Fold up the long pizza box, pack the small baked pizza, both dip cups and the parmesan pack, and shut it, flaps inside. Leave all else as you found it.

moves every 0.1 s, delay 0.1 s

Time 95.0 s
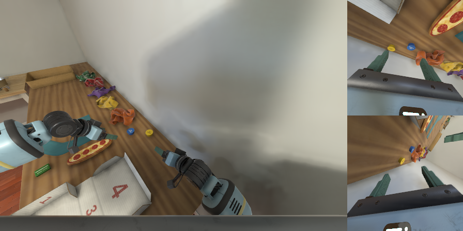C541 R489628325441544568430430485085e576629240 L419618343525584549413498549085e362567252 E500541

hold
hold
hold
hold
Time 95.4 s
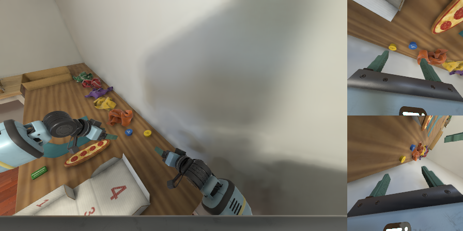C541 R489628326441544568430430485085e576630240 L419618343525583549413498549085e362567253 E500541

hold
hold
L476508498495504504511
L452516497490508508522
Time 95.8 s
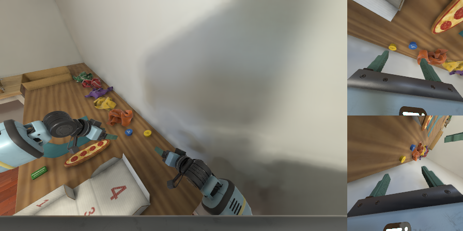C541 R489628326441544568430430485085e576630240 L418618343525584548413498550085e362567252 E500541

L443519496489509508500
L445521496489509508508
L447526496489509508500
L451531496490508507500
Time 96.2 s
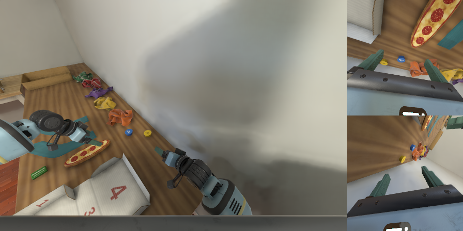C541 R489628326441544568430430485085e576630240 L391629341519594528422497563110e361566252 E500541

L456537497490508506500
L461539497491507505500
L477526498495504503500
L492509499
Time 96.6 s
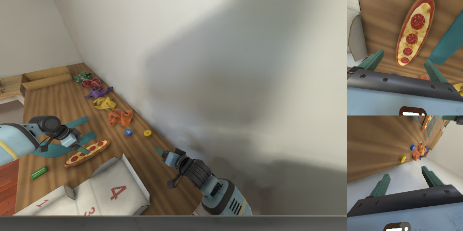C541 R489628325441544568430430485085e576629240 L376643339515598514429501570110e365571256 E500541

hold
hold
L500500500
hold
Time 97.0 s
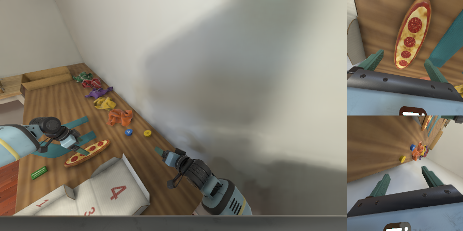C541 R489628326441544568430430485085e576629240 L376643339515598515429500570110e365571256 E500541

hold
L500499501
hold
hold
hold
